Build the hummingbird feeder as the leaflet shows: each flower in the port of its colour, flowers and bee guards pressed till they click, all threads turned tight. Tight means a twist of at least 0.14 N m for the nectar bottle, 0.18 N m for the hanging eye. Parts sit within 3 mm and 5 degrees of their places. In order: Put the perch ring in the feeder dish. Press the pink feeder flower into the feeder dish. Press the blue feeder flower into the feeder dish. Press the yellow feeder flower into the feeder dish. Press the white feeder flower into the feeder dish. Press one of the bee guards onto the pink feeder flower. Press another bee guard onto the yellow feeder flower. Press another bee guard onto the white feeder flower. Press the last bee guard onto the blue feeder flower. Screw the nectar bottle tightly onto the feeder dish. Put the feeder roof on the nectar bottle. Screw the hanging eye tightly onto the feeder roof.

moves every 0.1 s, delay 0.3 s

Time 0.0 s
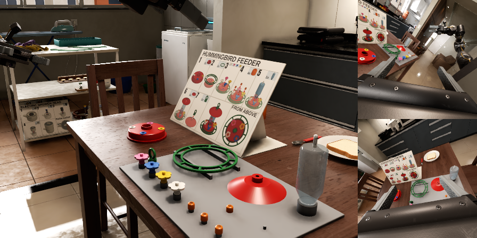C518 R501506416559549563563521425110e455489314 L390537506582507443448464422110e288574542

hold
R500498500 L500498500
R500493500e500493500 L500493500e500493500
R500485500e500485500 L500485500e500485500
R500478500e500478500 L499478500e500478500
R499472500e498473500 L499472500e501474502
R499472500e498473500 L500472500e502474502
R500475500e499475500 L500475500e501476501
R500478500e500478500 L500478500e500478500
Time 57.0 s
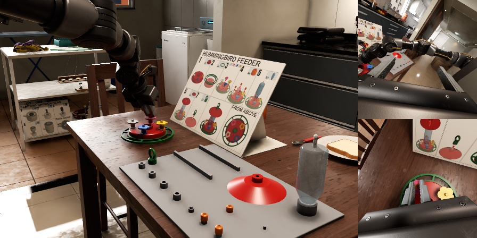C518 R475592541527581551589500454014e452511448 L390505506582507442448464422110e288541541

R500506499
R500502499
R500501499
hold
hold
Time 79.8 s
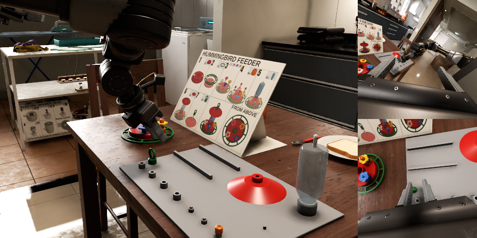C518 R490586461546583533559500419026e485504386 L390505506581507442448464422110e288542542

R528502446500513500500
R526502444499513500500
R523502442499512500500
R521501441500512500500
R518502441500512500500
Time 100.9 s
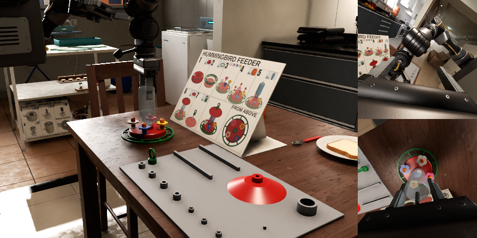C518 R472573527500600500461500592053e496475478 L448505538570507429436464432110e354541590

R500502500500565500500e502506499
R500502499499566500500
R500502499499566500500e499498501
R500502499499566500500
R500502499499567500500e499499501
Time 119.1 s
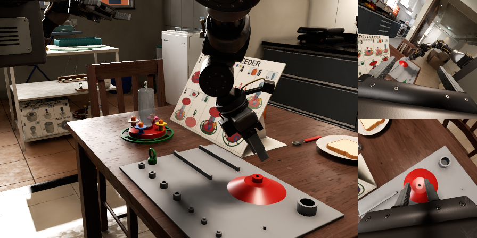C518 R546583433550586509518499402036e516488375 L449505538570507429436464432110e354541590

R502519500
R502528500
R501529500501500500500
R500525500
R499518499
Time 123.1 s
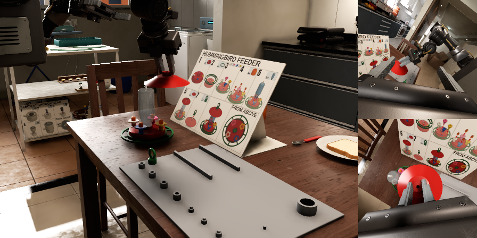C518 R491548507519586548593500464024e519466434 L448505538570507429436464432110e354541590

R493500509
R485500519
R477500530
R471500537e480492549
R468500541500500501500
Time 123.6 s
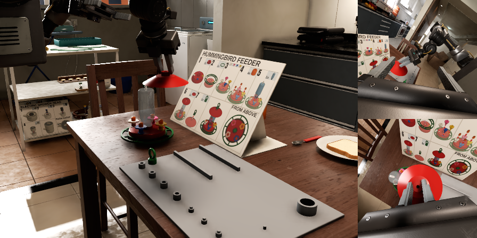C518 R488548510519586548593500464024e517466439 L449505538570507429436464432110e354541590

R469501538
R477507528
R488514515
R496516506
R499515501
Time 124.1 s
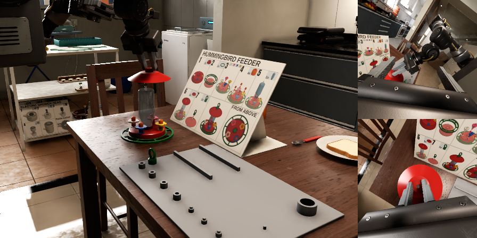C518 R474549527518586548593500464024e507465461 L448505538570507429436464432110e354541590

R500513499
R499512499
R499512500
R500513500
R500513500
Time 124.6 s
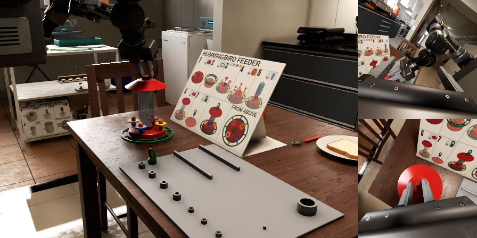C518 R473557529518586548593501464024e507471464 L449505538570507429436464432110e354541590

R500512499
R500507499
hold
R500500500
hold
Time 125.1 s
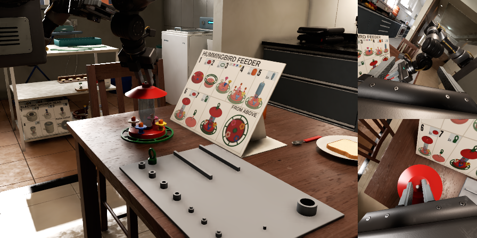C518 R473563529518586548593501464024e507476465 L449505538570507429436464432110e354541590

hold
R500500500500500500513
hold
hold
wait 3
R500494500
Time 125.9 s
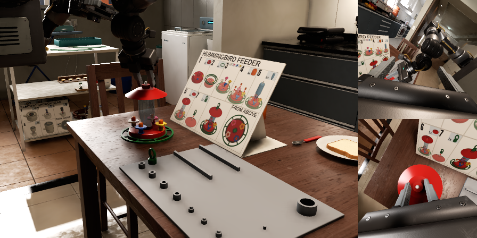C518 R473563529518586548593501464037e507477465 L449505538570507429436464432110e354541590

R500484500
R501477496498498499500
R502478488495494497500
R503489480493490496500e502481491
R504504475491487495500e504492491
R505515471490486495500e505499491
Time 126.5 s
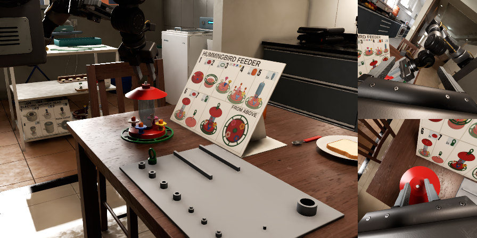C518 R473556527518587546595498468037e507470463 L448505538570507429436464432110e354541590

R506519470489485494500e506505492
R506518470489485494500
R505518470489484495500
R504519470489484496500
R505519470489484497500
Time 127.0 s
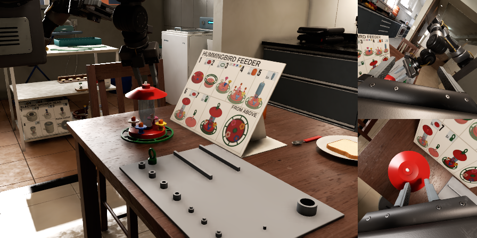C518 R476562512517592534599484495037e509469459 L449505538570507429436464432110e354541590

R505519470490484498500
R505518469490483498500
R505518469490483499500
R504519469490483500500
R504519470491483500500
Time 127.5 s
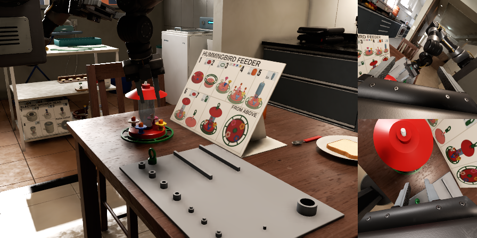C518 R479571497513597522595481526037e513474453 L449505538570507429436464432110e354541590

R504518470492483501500e507510484
R505518470492482502500
R505518470493482503500
R504518470493482503500
R504518470493483503500
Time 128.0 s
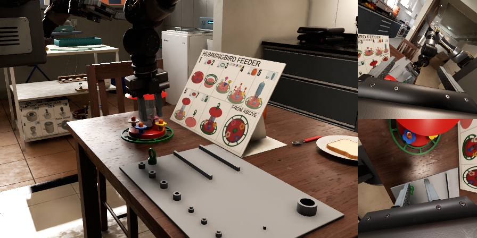C518 R481580482507599510582489556037e517480445 L448505538570507429436464432110e354542591

R504516472493484503500
R503514477494487503500
R502510484496491502500
hold
hold
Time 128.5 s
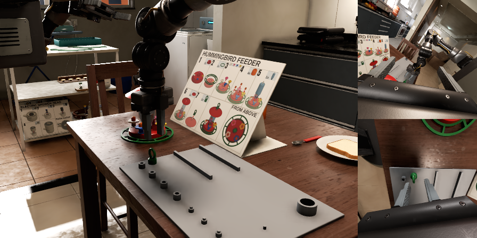C518 R483588470501600501566499575037e521486435 L449505538570507429436464432110e354542591

R500499500500500500500
hold
R500500500500500500484
hold
hold
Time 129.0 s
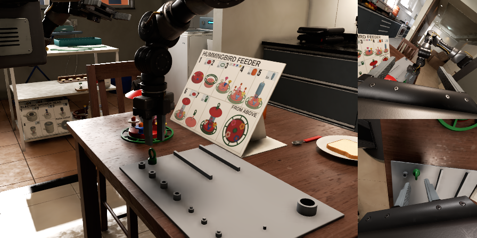C518 R483589468500600499563500577037e521487434 L448505538570507429436464432110e354542591

hold
hold
R499500501500503500500
R498501502500507500500
R496502503500512500500
R495503504501515500500
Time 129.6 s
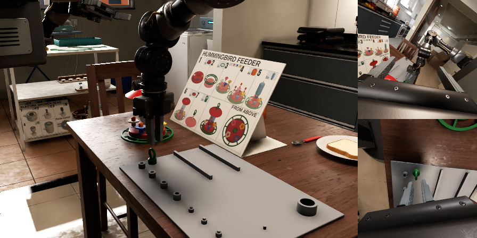C518 R483589468500600499564500577021e521487434 L449505538570507429436464432110e354542591

R495505504501516500500
R495509504500516500500e499506507
R497516503500511500500e498512506
R498522501500505500500e498518503
R499522500e498517502
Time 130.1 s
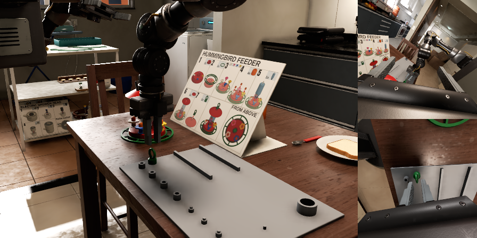C518 R481591470500600500579500561021e520490436 L448505538570507429436464432110e354542591

R500516500e499513500
R500508500e499507500
R500503500
hold
R500500500500500500480
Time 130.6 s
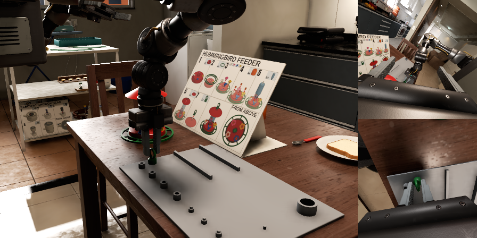C518 R480600470500600500583500555021e519497437 L449505538570507429436464432110e354541590

hold
hold
hold
R500498500
R500490500
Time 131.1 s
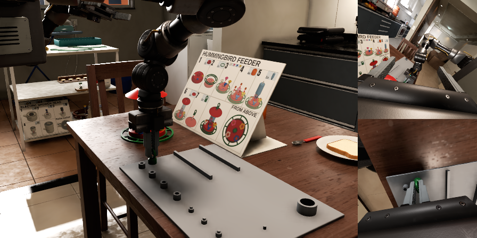C518 R480600470500600500583500555007e519497437 L449505538570507429436464432110e354541590

R500479500
R500464502500498500500
R500454504500495500500
R499452510500489500500
R499457514499484500500e495460511
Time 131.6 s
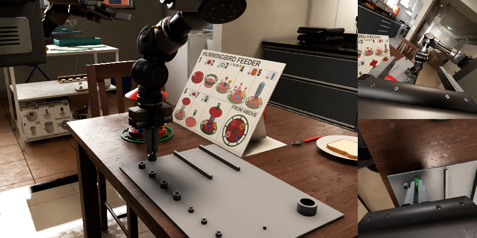C518 R480593470500600500583500556007e520491437 L449505538570507429436464432110e354541590

R499461518499480500500e493463513
R500462519500480500500e492465510
R499462518500480500500
R499461518500480500500
R499462518500480500500
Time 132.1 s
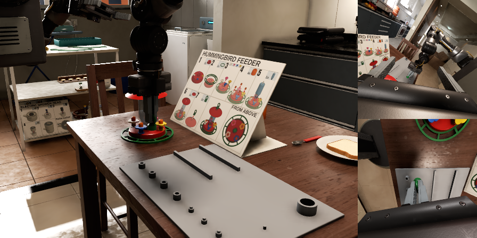C518 R480571477500600500565500576007e518472441 L449505538570507429436464433110e354542590

R499463519500480500500
R499469522500480500500
R499476527500480501500
R499486534500480500500
R499493538500480500500e485493528
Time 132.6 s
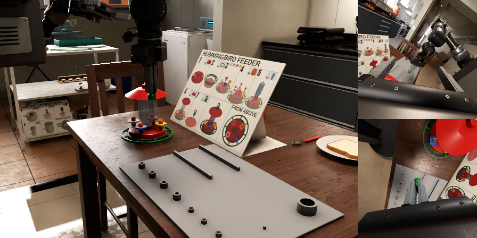C518 R480554486500600500539500592007e513457444 L449505538570507429436464432110e354541590

R498498541500479500500e483496532
R498500542500480500500
R497501542501480500500
R498500542501480500500
R498499542501480500500
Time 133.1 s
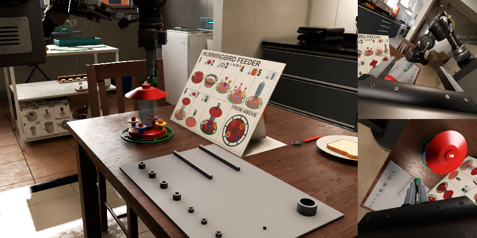C518 R479549505500600499501501600007e506454457 L449505538570507429436464432110e354541590

R498499541501481500500
R498500535501483499500
R499500527500487499500
R500500515500492500500
R500499506
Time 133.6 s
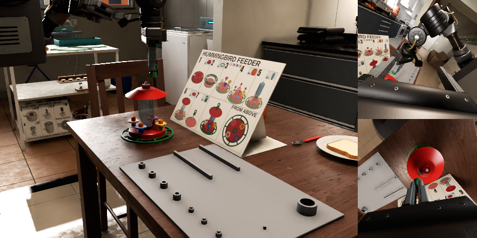C518 R478549524499600500472500596007e496455471 L449505538570507429436464432110e354541590

hold
R500500499
hold
hold
R492502497
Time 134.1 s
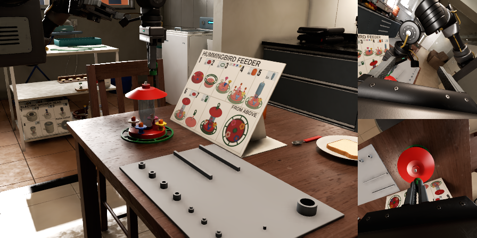C518 R477549529499600500463500593007e493455474 L449505538570507429436464432110e354541590

R484505494500501499500
R484509495
R490511497
R496512499
R499511499
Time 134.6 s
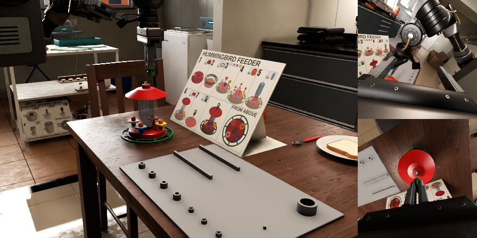C518 R474550528500600500463500593007e493456475 L449505538570507429436464432110e354541590

R500509500
R500508500
R500509500
hold
hold
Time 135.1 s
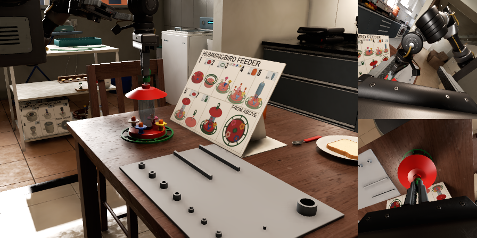C518 R472554527500600500464500593007e493458476 L448505538570507429436464432110e354541590

R500503499
R500499499
R500500498
R499503498
R499506498
